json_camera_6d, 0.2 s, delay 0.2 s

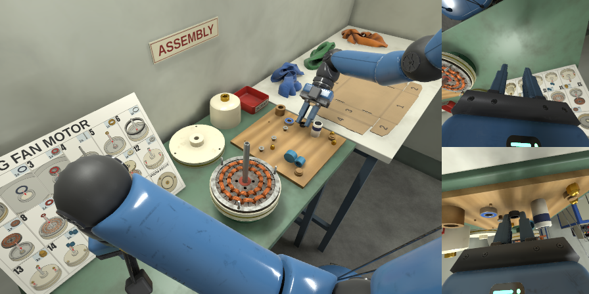R 285 -88 885, -42 90 14, 76 43 -48, 20. L -135 180 452, -1 60 80, -96 22 -17, 34. Base. Camera 618, -3 -71 -71
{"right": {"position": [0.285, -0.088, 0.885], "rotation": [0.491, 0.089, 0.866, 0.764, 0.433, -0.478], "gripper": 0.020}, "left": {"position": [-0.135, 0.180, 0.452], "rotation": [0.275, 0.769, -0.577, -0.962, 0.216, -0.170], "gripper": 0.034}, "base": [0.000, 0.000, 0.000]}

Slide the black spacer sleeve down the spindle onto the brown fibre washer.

{"right": {"position": [0.242, -0.106, 0.828], "rotation": [0.612, 0.170, 0.772, 0.590, 0.552, -0.590], "gripper": 0.000}, "left": {"position": [-0.135, 0.180, 0.451], "rotation": [0.275, 0.770, -0.576, -0.962, 0.216, -0.170], "gripper": 0.034}, "base": [0.000, 0.000, 0.000]}
